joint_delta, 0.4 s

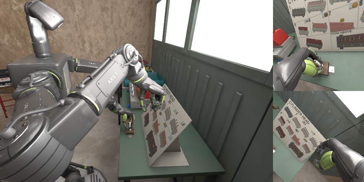R joints 102 80 -75 125 81 -84 44, 412 -327 1136, -1 0 -100, 100 1 -1, 25, tips 15 27 124, 24 67 126, 6 67 125, -10 40 66, -21 39 60. L joints 80 4 -113 107 32 -85 138, 411 -80 862, 10 -25 -96, -96 -27 -3, 8, tips 16 -35 124, 24 -56 125, 7 -60 126, -10 -40 63, -21 -39 57. Torso joints 448. Base. Camera 204 -732 1403, 32 86 -40, 94 -34 3

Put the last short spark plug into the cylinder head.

R501499500500500499501501t500500500i500500500m500501500r500500500l500500500 L535535531545537475491492t500489497i499503499m500507497r500500495l500500496 B500500500
